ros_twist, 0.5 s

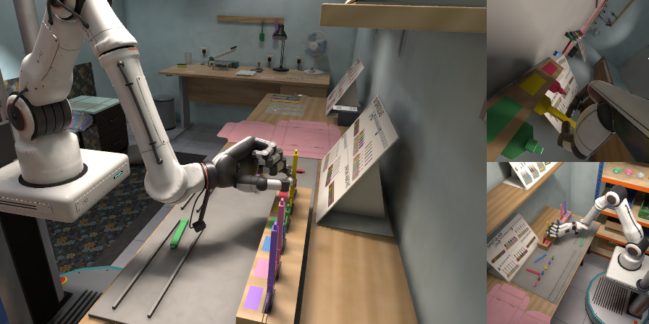R 723 4 958, 100 -1 2, 1 100 1, 1, tips 27 51 154, 27 82 156, 9 65 89, -14 61 80, -31 60 72. Base. Camera 743 -712 1315, -18 89 -42, 98 21 3

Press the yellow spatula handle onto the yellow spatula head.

twist: {linear: {x: -0.001, y: 0.000, z: 0.000}, angular: {x: 0.00, y: 0.00, z: 0.00}}
gripper: {position: 0.008}
thumb: {thumb_x: -0.003, thumb_y: -0.019, thumb_z: 0.005}
index: {index_x: -0.002, index_y: 0.020, index_z: 0.004}
middle: {middle_x: 0.000, middle_y: -0.002, middle_z: 0.008}
ring: {ring_x: 0.000, ring_y: -0.003, ring_z: 0.005}
little: {little_x: -0.001, little_y: -0.002, little_z: 0.004}
cmd_vel: {linear: {x: 0.000, y: 0.000}, angular: {z: 0.000}}
